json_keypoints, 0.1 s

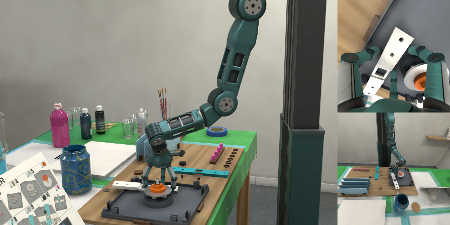R 394 13 45, 0 0 -100, 9 100 0, 77, tips 0 -47 152, 41 24 152, -40 23 153. Base. Camera 255 1608 753, 6 -97 -25, -100 -6 -3
{"arm": {"points": [394.1, 13.4, 164.9, 389.7, -35.0, 45.0, 398.8, 61.5, 44.9], "thumb": [0.0, -46.6, 152.5], "index": [40.8, 23.5, 152.4], "middle": [-40.4, 23.3, 153.0]}, "base": [0.0, 0.0, 0.000]}

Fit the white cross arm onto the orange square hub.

{"arm": {"points": [394.0, 13.5, 162.9, 389.6, -34.9, 43.0, 398.7, 61.4, 42.8], "thumb": [0.0, -46.8, 152.4], "index": [40.2, 23.8, 152.4], "middle": [-40.8, 23.5, 153.0]}, "base": [-0.1, 0.0, 0.000]}
